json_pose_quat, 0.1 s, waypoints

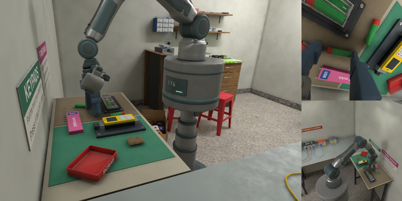R 623 -48 25, 3 19 -98, 19 96 19, 76. Base. Camera 1015 619 351, -69 -64 -34, -69 72 3
{"arm": {"position": [0.623, -0.048, 0.025], "rotation": [0.006, 0.094, 0.991, 0.096], "gripper": 0.076}, "base": [0.000, 0.000, 0.000]}

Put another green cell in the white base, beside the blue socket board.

{"arm": {"gripper": 0.058}}
